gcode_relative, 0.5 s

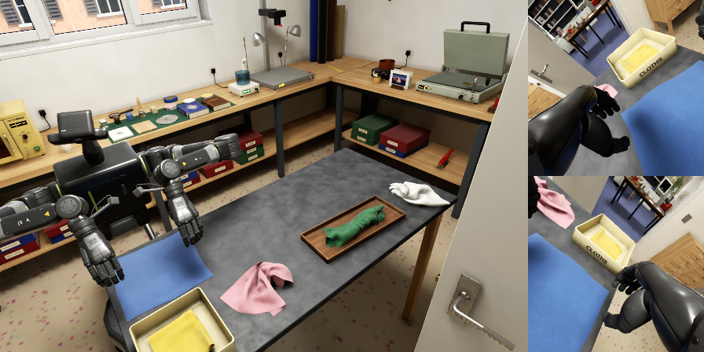R 503 -92 122, 7 3 -100, 99 8 7, 48, tips 15 16 124, 21 78 125, 4 79 125, -13 79 122, -28 81 109. L 508 129 121, 7 -3 -100, -99 9 -7, 48, tips 15 -15 124, 21 -78 126, 4 -78 125, -12 -79 122, -27 -81 109. Base. Camera 1296 -66 823, -70 47 -54, 59 80 -8

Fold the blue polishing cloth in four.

T1 G91 G1 X-43.6 Y0.2 Z-16.6 A-0.7 B1.4 C-4.3 S47.8
T2 G91 G1 X-41.4 Y15.3 Z-16.7 A0.9 B1.5 C4.3 S47.1
